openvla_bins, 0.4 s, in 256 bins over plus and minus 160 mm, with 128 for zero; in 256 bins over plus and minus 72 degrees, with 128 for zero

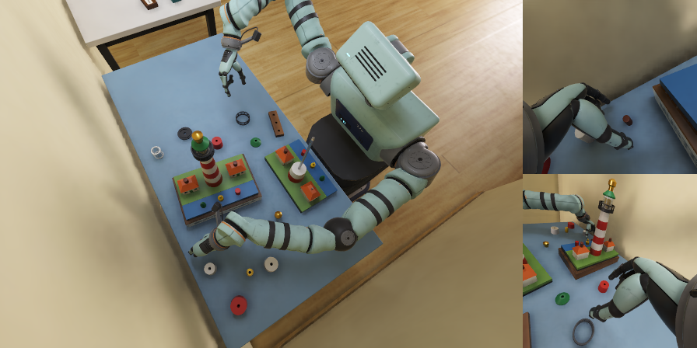R -86 -292 792, 28 62 73, -66 68 -32, 40, tips 13 3 105, 13 75 106, 5 37 62. L -185 221 740, -21 19 96, 76 -58 29, 49, tips 13 3 105, 13 -81 106, 5 -37 63. Base. Camera 819, 5 -39 -92

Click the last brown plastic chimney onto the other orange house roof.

128 128 128 128 128 128 127 128 128 128 128 128 128 128 128 128 122 128 146 128 128 128 69 128 118 128 128 139 128 128 128 128 128 128 128
